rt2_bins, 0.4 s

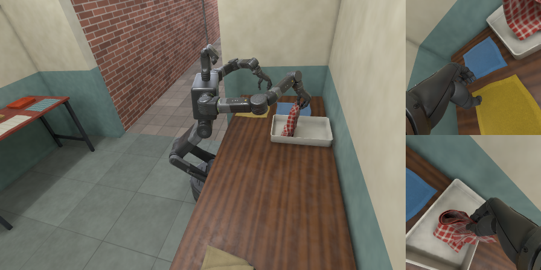R 638 -102 211, -21 4 -98, 96 -19 -21, 0, tips 18 35 126, 22 51 126, 2 47 125, -12 44 120, -27 49 109. L 439 230 203, -8 4 -100, -99 9 8, 43, tips 15 -18 124, 21 -76 126, 4 -76 126, -13 -76 122, -28 -78 109. Base. Camera 246 -1442 986, -17 80 -58, 98 12 -13

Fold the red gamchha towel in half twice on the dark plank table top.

0 128 128 127 128 128 128 255 128 128 128 128 128 128 128 128 128 128 128 128 128 128 128 128 128 128 128 128 128 141 128 128 128 128 128 128 128 128 128 128 128 128 128 128 128 128 128 128
